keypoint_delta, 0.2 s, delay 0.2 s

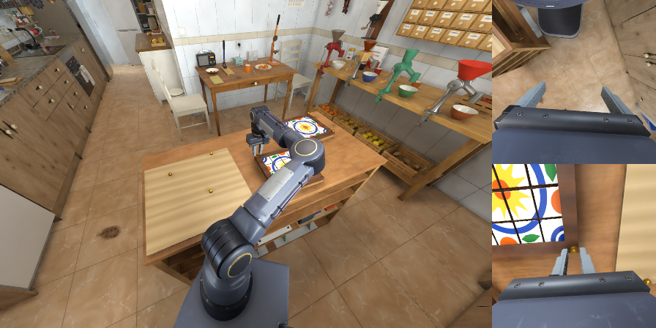R 60 593 635, 0 100 0, -93 0 -38, 23. L -462 342 -176, 0 100 0, -20 0 -98, 110. Base. Head -79 47. Camera 666, 0 73 68, 100 0 0

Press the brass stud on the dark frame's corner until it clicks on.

R500500500479500491521500509 L500500500500500500500500500 B500500500
